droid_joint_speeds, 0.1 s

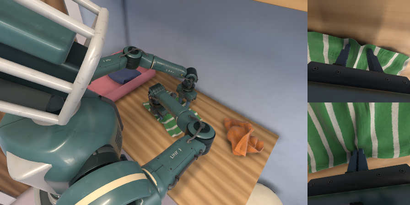R joints 78 -8 -99 77 -110 79 83, 417 130 775, 16 1 -99, 9 -100 0, 2. L joints 85 16 -106 54 -83 74 42, 583 139 775, -3 0 -100, 9 -100 -1, 43. Torso joints 329. Base. Camera 78 -320 1475, 38 58 -72, 85 -53 2

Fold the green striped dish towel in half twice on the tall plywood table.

[0.00, 0.00, 0.00, 0.00, 0.00, 0.00, 0.00, 1.00, 0.01, 0.03, 0.00, 0.03, 0.00, 0.00, 0.02, 0.56, 0.000, 0.000, 0.000, 0.00]
